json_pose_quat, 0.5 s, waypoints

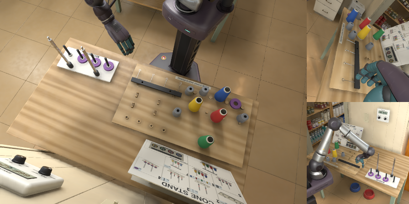R 430 -89 164, 0 1 -100, 0 100 1, 68, tips 15 5 124, 21 89 125, 4 89 125, -12 89 122, -27 90 109. Base. Camera 764 361 871, -27 -20 -94, -65 76 2
{"arm": {"position": [0.430, -0.089, 0.164], "rotation": [0.001, 0.001, 1.000, 0.003], "gripper": 0.068, "thumb": [0.015, 0.005, 0.124], "index": [0.021, 0.089, 0.125], "middle": [0.004, 0.089, 0.125], "ring": [-0.012, 0.089, 0.122], "little": [-0.027, 0.090, 0.109]}, "base": [0.000, 0.000, 0.000]}

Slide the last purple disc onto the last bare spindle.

{"arm": {"position": [0.351, 0.121, 0.166], "rotation": [-0.004, -0.255, 0.967, 0.007], "ring": [-0.012, 0.088, 0.122], "little": [-0.027, 0.091, 0.109]}}
